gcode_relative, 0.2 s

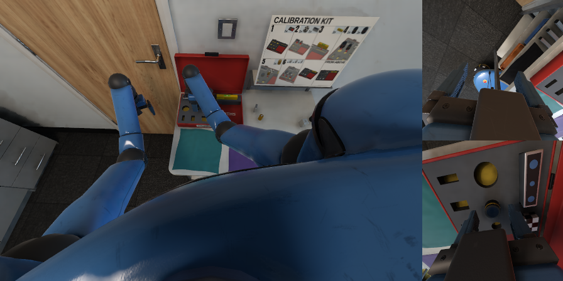R 620 -141 78, 0 -1 -100, 92 -40 0, 60. L 632 148 116, 0 0 -100, 0 -100 0, 94. Base. Head -22 66. Camera 86 -22 775, 38 -15 -91, -37 -93 0

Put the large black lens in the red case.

T1 G91 G1 X-3.0 Y-4.7 Z17.6 A-0.2 B-0.6 C0.0 S59.6
